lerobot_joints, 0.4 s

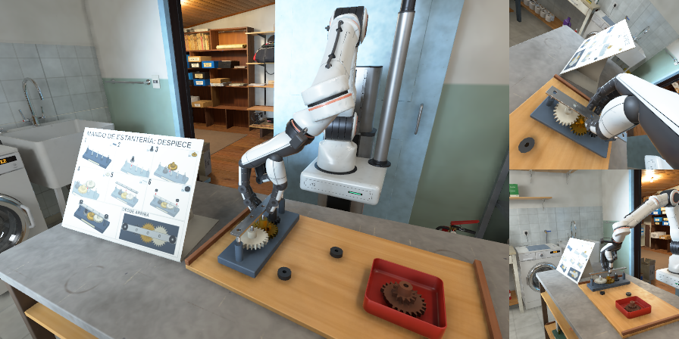R joints -8 18 100 -63 86 88, 606 -54 977, 0 1 -100, 0 -100 -1, 18, tips 21 46 176, 34 86 178, 8 86 177, -14 60 80, -31 59 72. Torso joints 484. Base. Camera 1104 210 1306, -80 -46 -38, -49 87 -2
{"j1.pos": -8.3, "j2.pos": 18.3, "j3.pos": 99.5, "j4.pos": -63.1, "j5.pos": 86.2, "j6.pos": 88.2, "grip.pos": 13, "thumb_x.pos": 20.8, "thumb_y.pos": 46.5, "thumb_z.pos": 176.3, "index_x.pos": 33.6, "index_y.pos": 85.6, "index_z.pos": 178.2, "middle_x.pos": 8.4, "middle_y.pos": 85.8, "middle_z.pos": 177.4, "ring_x.pos": -14.1, "ring_y.pos": 60.1, "ring_z.pos": 79.6, "little_x.pos": -31.0, "little_y.pos": 59.2, "little_z.pos": 72.3, "t1.pos": 483.7, "forward.pos": 0.0, "left.pos": 0.0, "turn_left.pos": 0.0}

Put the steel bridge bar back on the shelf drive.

{"j1.pos": -8.4, "j2.pos": 18.4, "j3.pos": 99.3, "j4.pos": -63.1, "j5.pos": 86.4, "j6.pos": 88.1, "grip.pos": 3, "thumb_x.pos": 24.4, "thumb_y.pos": 76.2, "thumb_z.pos": 165.7, "index_x.pos": 31.0, "index_y.pos": 70.0, "index_z.pos": 172.6, "middle_x.pos": 7.8, "middle_y.pos": 73.2, "middle_z.pos": 171.9, "ring_x.pos": -14.3, "ring_y.pos": 60.5, "ring_z.pos": 79.2, "little_x.pos": -30.4, "little_y.pos": 59.1, "little_z.pos": 72.3, "t1.pos": 483.8, "forward.pos": 0.1, "left.pos": -0.1, "turn_left.pos": 0.0}
